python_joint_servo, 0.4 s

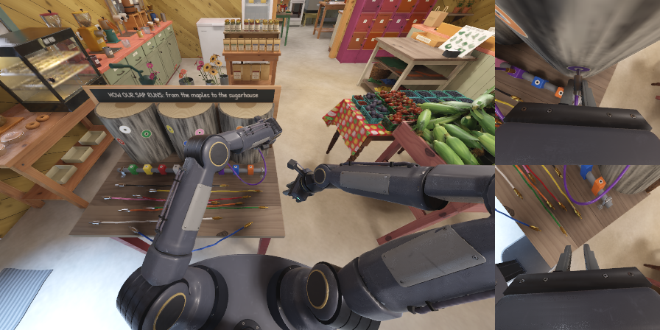R joints 12 11 14 130 -10 19 127, 399 -164 203, 35 31 -88, 84 -53 15, 23. L joints -27 71 8 49 -57 60 74, 676 -56 175, 47 17 -87, 34 -94 0, 14. Torso joints 563. Base. Head 0 50. Camera 50 -2 773, 64 0 -77, 0 -100 0
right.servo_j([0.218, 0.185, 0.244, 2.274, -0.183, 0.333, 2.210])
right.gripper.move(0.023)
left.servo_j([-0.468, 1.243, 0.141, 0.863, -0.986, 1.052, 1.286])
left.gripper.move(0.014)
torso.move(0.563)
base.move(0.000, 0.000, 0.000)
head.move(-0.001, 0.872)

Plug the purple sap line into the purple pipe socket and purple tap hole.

right.servo_j([0.214, 0.186, 0.242, 2.273, -0.186, 0.333, 2.215])
left.servo_j([-0.457, 1.250, 0.143, 0.844, -1.011, 1.051, 1.290])
left.gripper.move(0.000)
